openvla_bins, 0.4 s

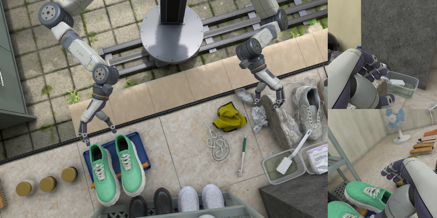R -231 99 830, 30 88 36, -88 40 -24, 85, tips 15 -3 124, 21 97 126, 4 97 125, -12 97 122, -28 98 106. L 395 -15 876, 1 89 46, -82 -26 51, 38, tips 15 -20 125, 21 -73 125, 4 -74 125, -12 -74 121, -27 -76 109. Base. Camera 1066, 0 -13 -99

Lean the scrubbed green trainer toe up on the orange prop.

92 101 117 130 116 135 228 128 128 128 128 128 128 128 128 128 128 128 128 128 128 128 128 128 128 128 128 128 102 128 128 128 128 128 128 128 128 128 128 128 128 128 128 128 128 128 128
